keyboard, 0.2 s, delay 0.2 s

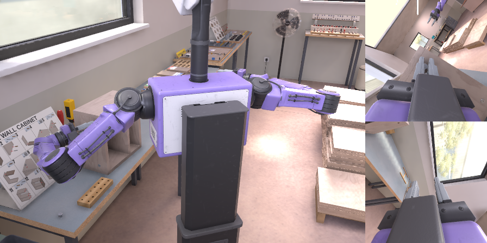R 196 474 1570, -89 1 46, -1 -100 0, 42. L -380 602 1250, 79 -19 59, 34 93 -16, 13. Base. Camera 1663, 0 42 91, 100 -1 0

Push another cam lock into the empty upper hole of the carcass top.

L> x13
